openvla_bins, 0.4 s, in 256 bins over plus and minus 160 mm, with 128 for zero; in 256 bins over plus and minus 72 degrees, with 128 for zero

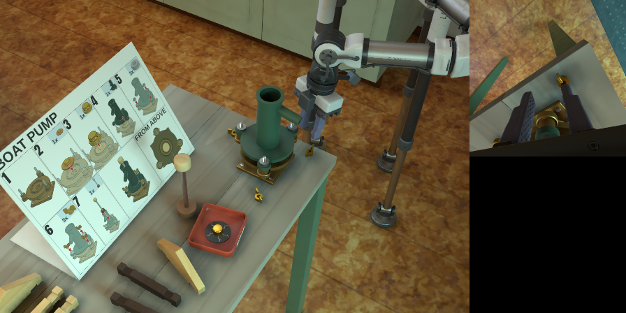R 179 -67 1375, -10 72 68, 58 60 -55, 34. Camera 1787, 0 -68 -74

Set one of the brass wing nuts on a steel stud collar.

129 145 124 128 128 128 78
